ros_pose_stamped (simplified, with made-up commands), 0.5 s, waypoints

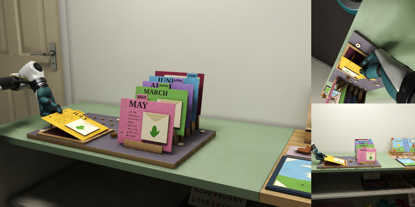R 336 -358 79, -39 -90 -20, 3 21 -98, 0, tips 12 40 124, 22 52 126, 2 51 124, -10 43 56, -20 38 54. Base. Camera -805 -974 400, 95 20 -23, 21 -98 -1
pose: {position: {x: 0.3361, y: -0.3580, z: 0.0786}, orientation: {x: -0.137, y: -0.764, z: 0.614, w: 0.146}}
gripper: {position: 0.0000}
thumb: {thumb_x: 0.0122, thumb_y: 0.0403, thumb_z: 0.1242}
index: {index_x: 0.0216, index_y: 0.0519, index_z: 0.1257}
middle: {middle_x: 0.0015, middle_y: 0.0509, middle_z: 0.1244}
ring: {ring_x: -0.0100, ring_y: 0.0429, ring_z: 0.0562}
little: {little_x: -0.0203, little_y: 0.0383, little_z: 0.0540}
base: {forward: 0.0000, left: 0.0000, turn_left: 0.000}

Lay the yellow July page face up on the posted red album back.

pose: {position: {x: 0.3376, y: -0.3573, z: 0.0749}, orientation: {x: -0.133, y: -0.763, z: 0.611, w: 0.165}}
thumb: {thumb_x: 0.0150, thumb_y: 0.0694, thumb_z: 0.1102}
index: {index_x: 0.0198, index_y: 0.0378, index_z: 0.1196}
middle: {middle_x: 0.0054, middle_y: 0.0386, middle_z: 0.1178}
ring: {ring_x: -0.0102, ring_y: 0.0430, ring_z: 0.0558}
little: {little_x: -0.0196, little_y: 0.0383, little_z: 0.0543}
base: {forward: 0.0000, left: -0.0001, turn_left: 0.000}
